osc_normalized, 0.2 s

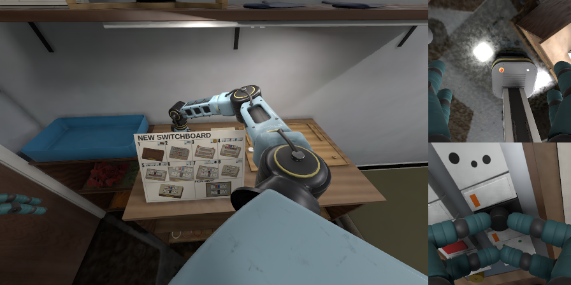R 545 -399 56, 8 2 -100, -31 95 0, 13, tips 19 -15 109, 19 14 108, -19 7 105, -19 -7 105. L 522 141 272, 0 0 -100, 0 -100 0, 112, tips 19 66 131, 19 -66 131, -19 -66 131, -19 66 131. Base. Head -54 46. Camera 101 -67 624, 40 -57 -72, -81 -58 0

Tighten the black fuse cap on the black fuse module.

[-0.002, 0.000, 0.000, 0.008, -0.002, -0.004, 1.00, 0.000, 0.000, 0.000, 0.000, 0.000, 0.000, 0.000, 0.000, 0.000, 0.000, 0.000, 0.000, 0.000, 0.000, 0.000, 0.000, 0.000, 0.000, -1.00, 0.000, 0.000, 0.000, 0.000, 0.000, 0.000, 0.000, 0.000, 0.000, 0.000, 0.000, 0.000, 0.000, 0.000, 0.000, 0.000, 0.000]
